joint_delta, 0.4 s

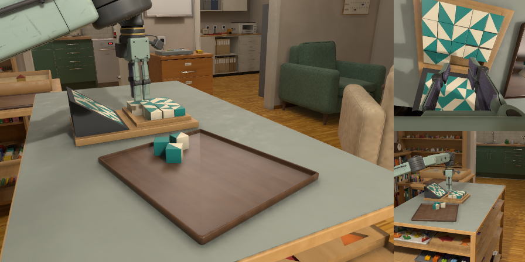R joints 13 110 -89 91 -70 91 68, 670 304 95, 1 0 -100, 17 -99 0, 40. Torso joints 579. Base. Camera 472 -538 272, 38 86 -33, 91 -41 -2

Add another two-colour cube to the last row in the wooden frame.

R661484553609496519284500 B500500500
